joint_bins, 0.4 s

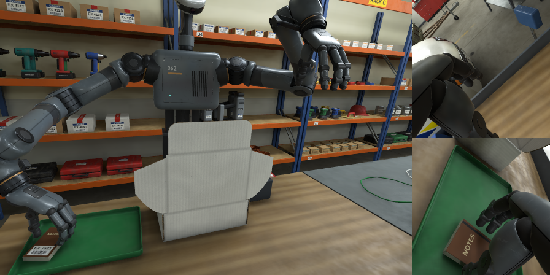R joints 23 60 -24 76 100 -72 -82, 549 -397 31, 7 -1 -100, 19 98 0, 59, tips 17 10 124, 27 85 125, 6 86 125, -16 88 121. L joints 49 66 -17 118 65 -98 46, 574 258 418, 0 0 -100, -100 0 0, 96, tips 17 13 122, 29 -106 123, 6 -107 125, -18 -107 121. Torso joints 739. Base. Camera 1087 -128 439, -93 21 -29, 21 98 4

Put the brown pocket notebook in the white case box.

130 122 126 119 126 129 122 170 128 128 128 128 128 128 128 128 128 128 128 128 129 127 126 127 127 128 128 255 128 128 128 128 128 128 128 128 128 128 128 128 128 128 128 128
